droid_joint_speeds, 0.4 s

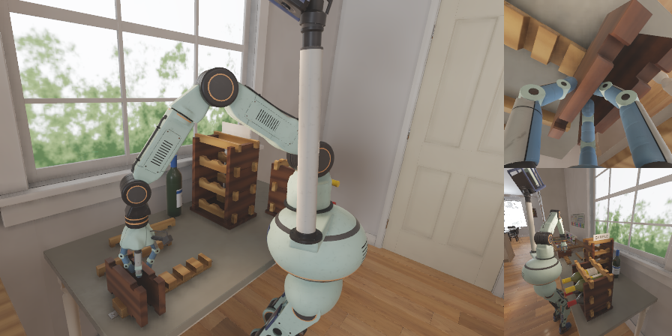R joints -47 48 96 -7 33 -22, 342 398 109, 0 0 -100, 25 97 0, 22, tips 0 -25 148, 9 7 149, -18 11 146. Torso joints 303. Base. Camera -223 899 663, 40 -87 -30, -90 -44 7

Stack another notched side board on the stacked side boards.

[0.00, 0.00, 0.00, 0.00, 0.00, 0.00, 1.00, 0.000, 0.050, -0.026, -0.049, -0.032, -0.043, 0.054, -0.034, -0.031, 0.000, 0.000, 0.000, 0.000]
